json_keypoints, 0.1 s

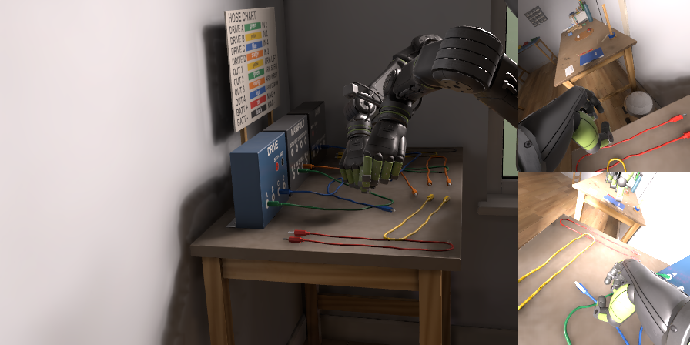R 435 19 45, -20 2 -98, 13 99 -1, 13, tips 17 27 106, 17 67 107, 6 44 74, -10 40 66, -21 39 59. L 399 283 137, 24 0 -97, 1 -100 0, 9, tips 18 -30 107, 18 -64 108, 7 -43 74, -10 -40 66, -21 -39 59. Base. Camera 201 1483 504, 32 -91 -26, -95 -32 -7
{"right": {"points": [458.8, 16.7, 162.8, 433.0, 2.6, 45.3, 437.4, 35.7, 45.1], "thumb": [17.1, 26.9, 106.2], "index": [17.2, 67.2, 107.4], "middle": [6.4, 43.5, 73.8], "ring": [-9.8, 40.1, 66.1], "little": [-21.1, 38.6, 59.3]}, "left": {"points": [370.3, 283.0, 253.2, 399.1, 268.8, 136.7, 398.9, 297.4, 136.7], "thumb": [17.5, -30.2, 106.6], "index": [17.6, -64.3, 107.8], "middle": [6.5, -43.4, 73.9], "ring": [-10.0, -39.8, 65.9], "little": [-21.5, -38.7, 59.2]}, "base": [0.0, 0.0, 0.000]}

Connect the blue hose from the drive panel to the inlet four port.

{"right": {"points": [438.8, 20.5, 146.8, 413.0, 6.7, 29.3, 417.4, 39.6, 29.1], "thumb": [16.9, 26.8, 106.2], "index": [17.0, 67.2, 107.3], "middle": [6.3, 43.7, 73.5], "ring": [-9.9, 40.1, 66.2], "little": [-20.8, 38.6, 59.4]}, "left": {"points": [370.2, 283.0, 253.2, 399.1, 268.7, 136.7, 398.8, 297.7, 136.7], "thumb": [17.0, -29.4, 106.0], "index": [17.5, -64.0, 107.7], "middle": [6.5, -43.9, 73.2], "ring": [-10.0, -39.8, 66.0], "little": [-20.9, -39.0, 59.4]}, "base": [0.0, -0.1, 0.000]}
